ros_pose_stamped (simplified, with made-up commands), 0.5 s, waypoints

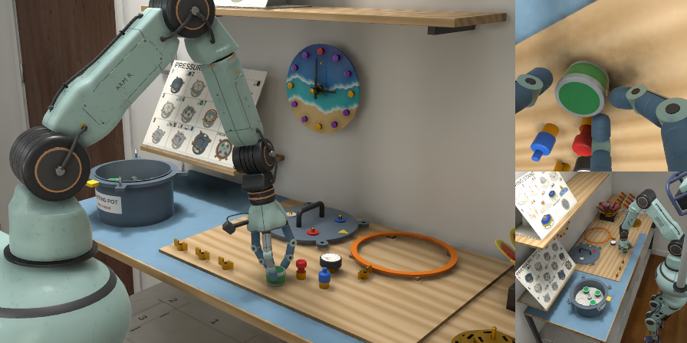R 418 -167 43, 6 -21 -98, 82 56 -7, 43, tips 0 -54 147, 15 8 146, -15 9 147. Base. Camera -560 -1015 658, 70 65 -29, 68 -74 0
pose: {position: {x: 0.4178, y: -0.1672, z: 0.0426}, orientation: {x: 0.461, y: 0.881, z: -0.081, w: 0.074}}
gripper: {position: 0.0433}
thumb: {thumb_x: 0.0000, thumb_y: -0.0542, thumb_z: 0.1470}
index: {index_x: 0.0152, index_y: 0.0082, index_z: 0.1464}
middle: {middle_x: -0.0152, middle_y: 0.0087, middle_z: 0.1471}
base: {forward: 0.0000, left: 0.0000, turn_left: 0.000}

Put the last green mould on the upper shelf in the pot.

pose: {position: {x: 0.4176, y: -0.1674, z: 0.0350}, orientation: {x: 0.461, y: 0.880, z: -0.080, w: 0.075}}
gripper: {position: 0.0417}
thumb: {thumb_x: 0.0000, thumb_y: -0.0506, thumb_z: 0.1465}
index: {index_x: 0.0138, index_y: 0.0077, index_z: 0.1463}
middle: {middle_x: -0.0149, middle_y: 0.0086, middle_z: 0.1470}
base: {forward: 0.0000, left: 0.0001, turn_left: 0.000}
